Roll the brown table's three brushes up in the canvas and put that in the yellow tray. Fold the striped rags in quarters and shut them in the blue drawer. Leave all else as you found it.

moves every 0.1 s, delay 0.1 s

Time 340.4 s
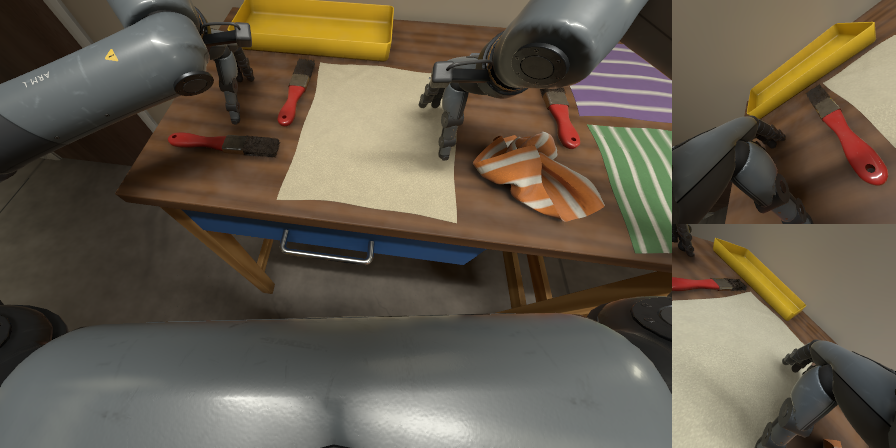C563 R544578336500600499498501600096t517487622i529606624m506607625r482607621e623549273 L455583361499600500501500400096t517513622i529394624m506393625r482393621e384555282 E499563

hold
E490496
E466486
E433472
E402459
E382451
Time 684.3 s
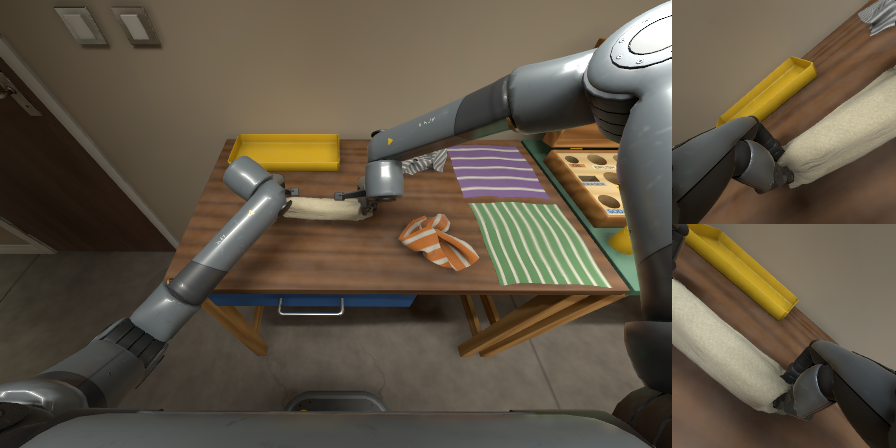C552 R522635371500600500501500600000t516536624i524551625m506551625r487547621e571524309 L461636373500600500499500400000t515461624i524449625m506453625r487452621e419610273 E500552

L500500500
hold
R500500500
R500500501
L501500500
R500500501
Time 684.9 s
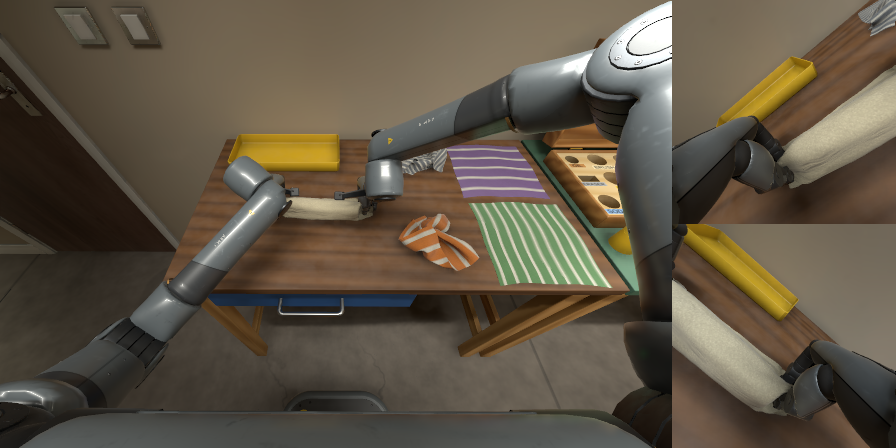C552 R522635371500600500501500600000t516537624i524550625m506551625r487547621e571525309 L461636373500600500499500400000t515461624i524449625m506453625r487452621e419610273 E500552

L500501500
R499500501
L500500500
hold
R500500501
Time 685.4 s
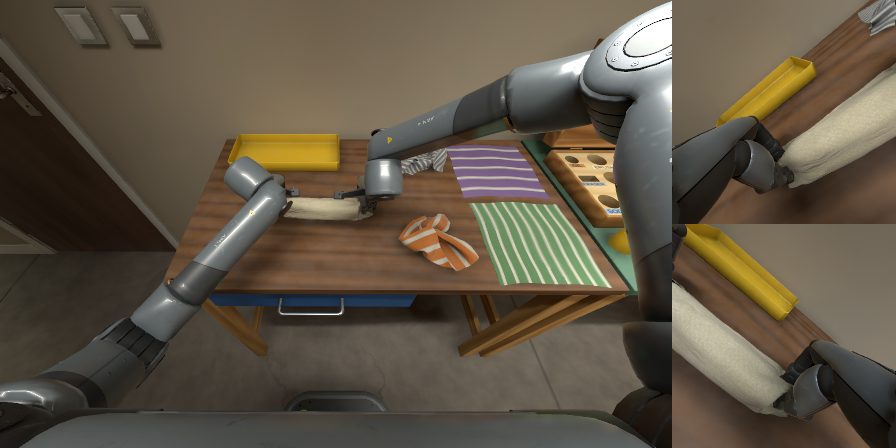C552 R521635372500600500501500600000t516537624i524550625m506551625r487547621e571525310 L462636373500600500499500400000t515461624i524449625m506453625r487452621e419610273 E500552

hold
R500501501 L500500501
hold
R500500501
L501500500
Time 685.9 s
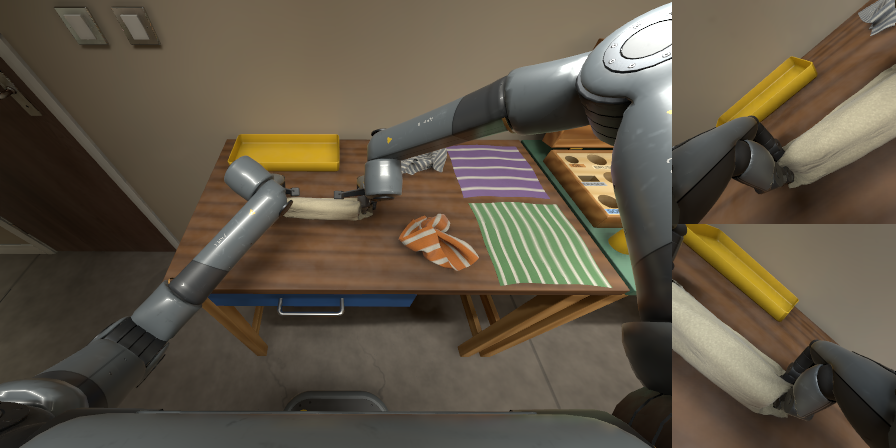C552 R521636372500600500501500600000t516537624i524550625m506551625r487547621e571525310 L462636374500600500499500400000t515461624i524449625m506453625r487452621e419610273 E500552

hold
R500500501
hold
hold
hold
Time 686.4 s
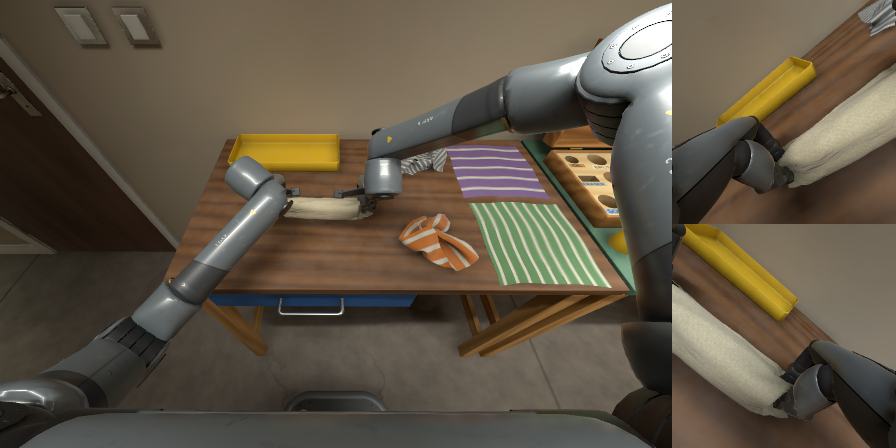C552 R521636373500600500501500600000t516537624i524550625m506551625r487547621e571525310 L462636374500600500499500400000t515461624i524449625m506453625r487452621e419610273 E500552

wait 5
R500500500
hold
hold
hold
R500498500 L500499500
R500497500 L500497500
R500495500 L500495500
R500494500 L500494500
R500493500 L500493500
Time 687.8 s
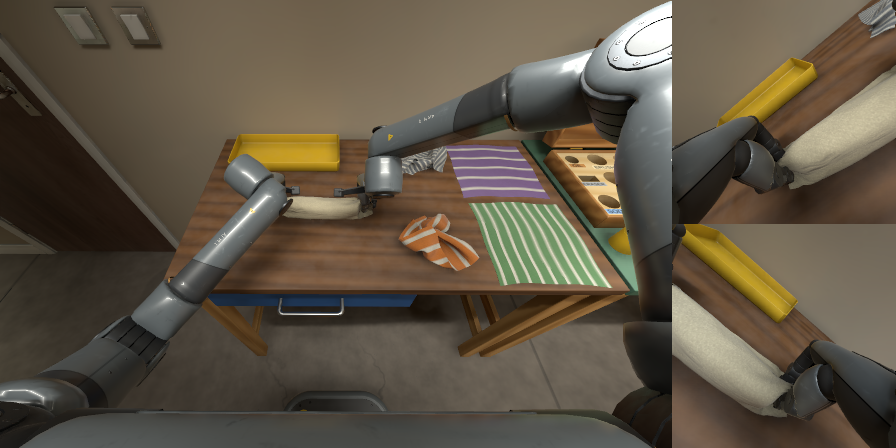C552 R521634373500600500501500600000t515537624i524550625m506551625r487547621e571524309 L462634374500600500499500400000t515461624i524449625m506453625r487452621e419610274 E500552

R500493500 L500493500
R500493500 L500493500
R500493500 L501493500
R500493500 L501493499
R500493499 L500493499
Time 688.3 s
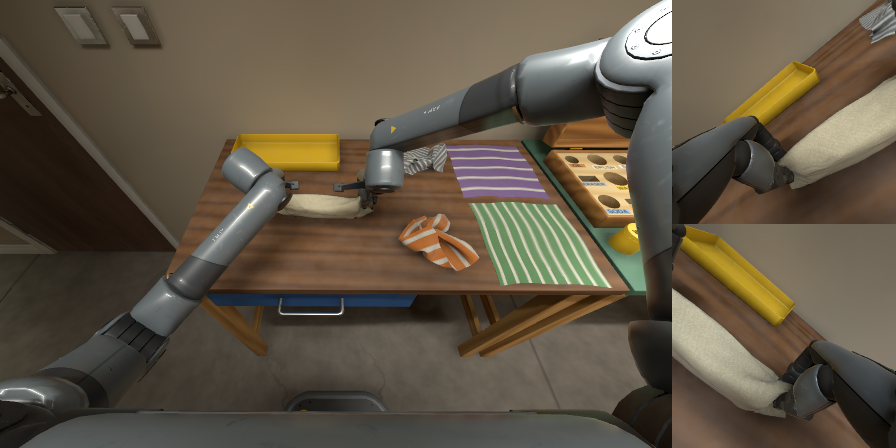C552 R521630373500600500501500600000t515537624i524550625m506551625r487547621e572522308 L462630374500600500499500400000t515461624i524449625m506453625r487452621e419609275 E500552

R500493499 L500494500
R500494500 L500494500
R500494500 L500493500
R500493500 L500493500
R500494500 L500494500
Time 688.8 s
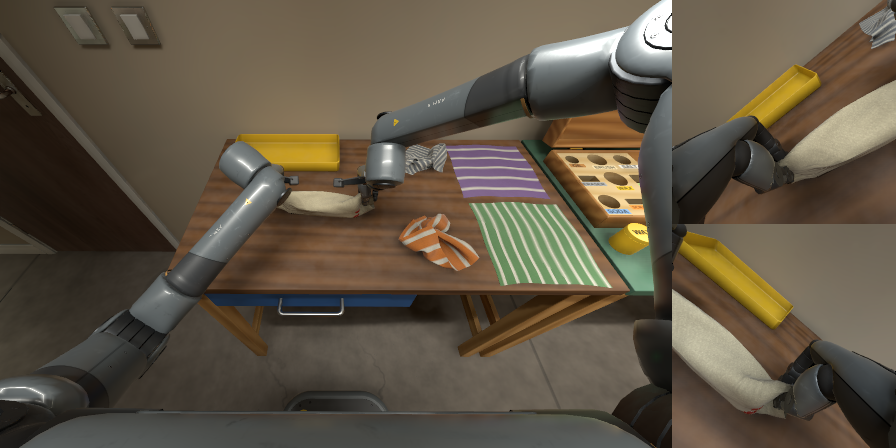C552 R521627373500600500501500600000t515537624i524550625m506551625r487547621e573520307 L462627374500600500499500400000t515461624i524449625m506453625r487452621e419609276 E500552

R500496500 L500496500
hold
R500498500 L500499499
hold
hold
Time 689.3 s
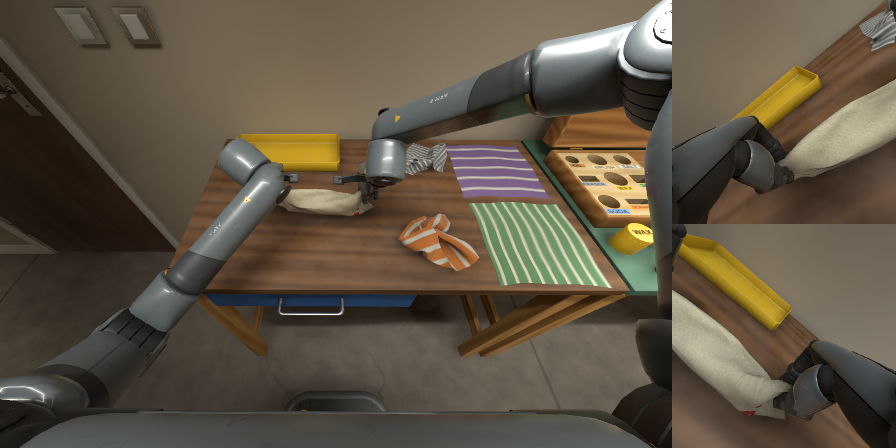C552 R521626373500600500501500600000t515537624i524550625m506551625r487547621e573520307 L462626373500600500499500400000t515461624i524449625m506453625r487452621e419609276 E500552

R500500499 L500499500
hold
hold
hold
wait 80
R497494501 L497495501
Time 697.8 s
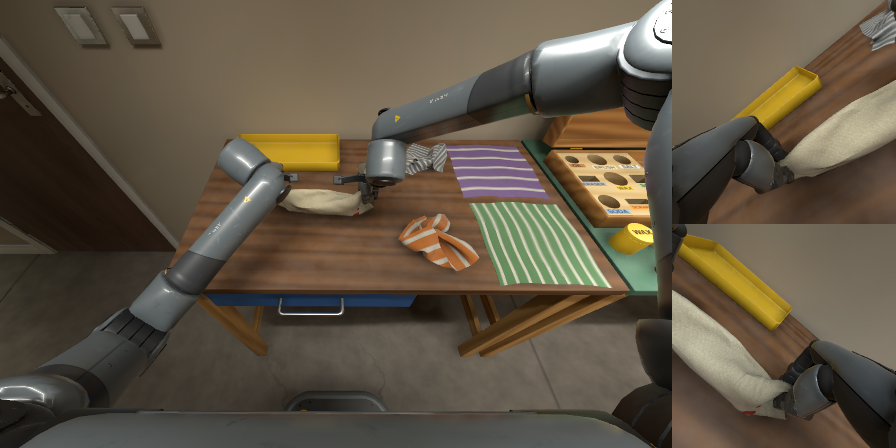C552 R521626373500600500501500600000t515537624i524550625m506551625r487547621e573520307 L462626374500600500499500400000t515461624i524449625m506453625r487452621e419609276 E500552

R494488503 L494489502
R491483505e496492498 L491483504
R489482506e495493498 L489481506
R487483507e494495499 L487483507
R487485507 L487486507
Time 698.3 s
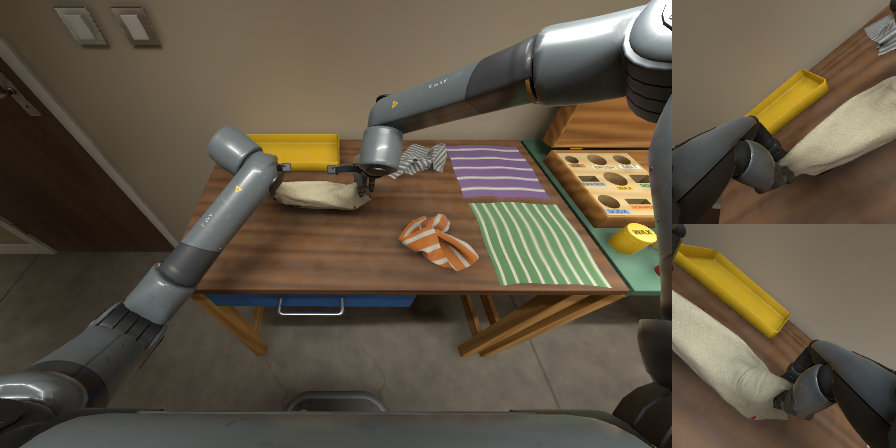C552 R517618375500600500501500600000t515537624i524550625m506551625r487547621e571517306 L458619376500600500499500400000t515461624i524449625m506453625r487452621e418606280 E500552

R486489508 L485489507
R485492508 L485492508
R484494508 L484494509
R483495509 L483495509
R483495509 L482495509
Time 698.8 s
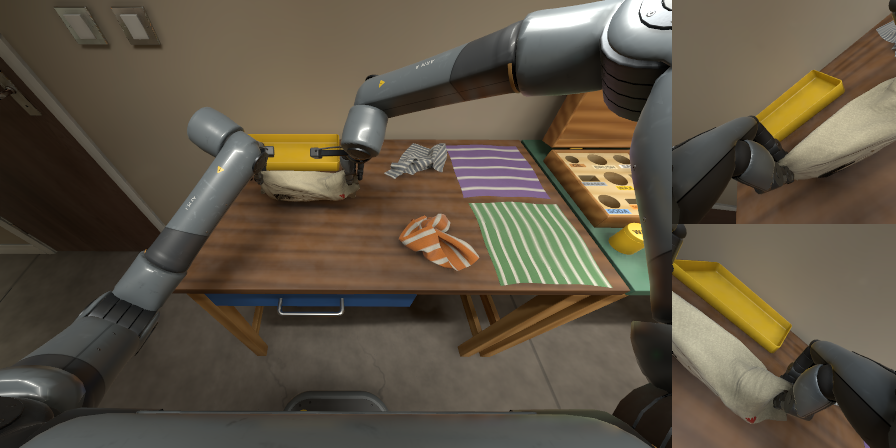C552 R509614380500600500501500600000t515537624i524550625m506551625r487547621e566518308 L450614381499600500499500400000t515461624i524449625m506453625r487452621e415602282 E500552

R482495509 L482495509
R481496510 L482495510
R481496510 L481496510
R481497511 L479497511e492491503
R479497511 L479497512
